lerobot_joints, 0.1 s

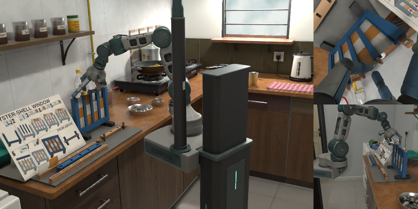R joints 33 -80 9 100 19 43 12, 581 200 1069, 47 17 -87, 82 28 50, 13, tips 0 0 152, 126 0 136, 0 32 158, -127 0 135. Torso joints 587. Base. Camera -1015 1099 1548, 73 -62 -30, -66 -75 -4
{"j1.pos": 32.8, "j2.pos": -80.2, "j3.pos": 9.1, "j4.pos": 99.6, "j5.pos": 18.6, "j6.pos": 42.7, "j7.pos": 12.2, "grip.pos": 8, "thumb_x.pos": 0.0, "thumb_y.pos": 0.1, "thumb_z.pos": 152.2, "index_x.pos": 126.2, "index_y.pos": 0.0, "index_z.pos": 135.5, "middle_x.pos": 0.0, "middle_y.pos": 32.3, "middle_z.pos": 157.6, "ring_x.pos": -126.6, "ring_y.pos": 0.0, "ring_z.pos": 135.3, "t1.pos": 587.2, "forward.pos": 0.0, "left.pos": 0.0, "turn_left.pos": 0.0}

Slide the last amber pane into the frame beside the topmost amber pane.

{"j1.pos": 34.2, "j2.pos": -86.6, "j3.pos": 1.7, "j4.pos": 107.0, "j5.pos": 22.0, "j6.pos": 43.3, "j7.pos": 14.2, "grip.pos": 9, "thumb_x.pos": 0.0, "thumb_y.pos": 0.1, "thumb_z.pos": 152.2, "index_x.pos": 125.7, "index_y.pos": 0.0, "index_z.pos": 136.1, "middle_x.pos": 0.0, "middle_y.pos": 32.4, "middle_z.pos": 157.9, "ring_x.pos": -126.6, "ring_y.pos": 0.0, "ring_z.pos": 135.3, "t1.pos": 587.1, "forward.pos": 0.0, "left.pos": 0.0, "turn_left.pos": 0.0}
